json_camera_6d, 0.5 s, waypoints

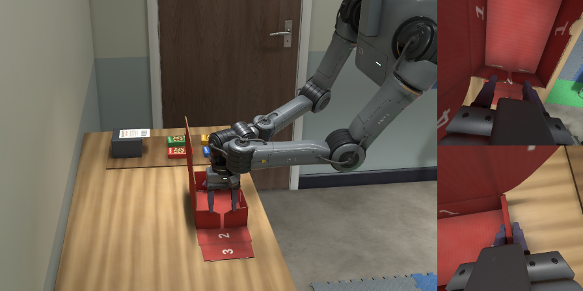R -38 122 1884, -55 75 37, -13 -51 85, 16. L 11 180 1657, -1 91 42, 99 -4 13, 57. Base. Camera 948, 1 -91 -42
{"right": {"position": [-0.038, 0.122, 1.884], "rotation": [-0.827, -0.414, -0.379, -0.131, -0.514, 0.848], "gripper": 0.016}, "left": {"position": [0.011, 0.180, 1.657], "rotation": [-0.132, -0.423, 0.897, 0.991, -0.044, 0.125], "gripper": 0.057}, "base": [0.000, 0.000, 0.000]}

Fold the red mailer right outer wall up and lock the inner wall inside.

{"right": {"position": [-0.028, 0.146, 1.897], "rotation": [-0.827, -0.413, -0.382, -0.127, -0.526, 0.841], "gripper": 0.012}, "left": {"position": [0.014, 0.185, 1.660], "rotation": [-0.138, -0.418, 0.898, 0.990, -0.052, 0.128], "gripper": 0.058}, "base": [0.000, 0.001, 0.000]}
